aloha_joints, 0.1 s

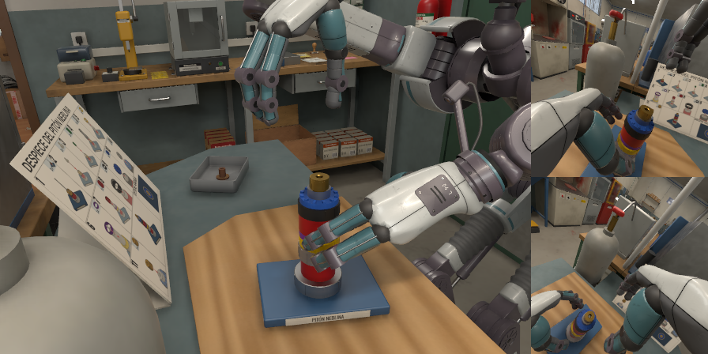R joints 150 21 -83 103 78 -93 77, 704 107 300, -1 -1 -100, 100 6 -1, 87, tips 21 4 153, 34 111 154, 9 111 155. L joints 77 65 -30 135 52 -65 97, 687 185 132, 27 -68 -68, -93 -37 0, 81, tips 22 -7 153, 33 -108 154, 9 -109 154. Torso joints 264. Camera 959 557 427, -37 -83 -41, -91 42 -4
[1.349, 1.129, -0.529, 2.348, 0.907, -1.135, 1.700, 0.68, 0.022, -0.007, 0.153, 0.033, -0.108, 0.154, 0.009, -0.109, 0.154, 2.615, 0.366, -1.445, 1.794, 1.369, -1.624, 1.350, 0.73, 0.021, 0.004, 0.153, 0.034, 0.111, 0.154, 0.009, 0.111, 0.155, 0.264]

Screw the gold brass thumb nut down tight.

[1.360, 1.220, -0.486, 2.350, 1.016, -1.097, 1.675, 0.82, 0.021, 0.004, 0.153, 0.033, -0.117, 0.154, 0.009, -0.118, 0.154, 2.614, 0.366, -1.446, 1.795, 1.368, -1.624, 1.350, 0.73, 0.021, 0.004, 0.153, 0.034, 0.111, 0.154, 0.009, 0.112, 0.155, 0.265]
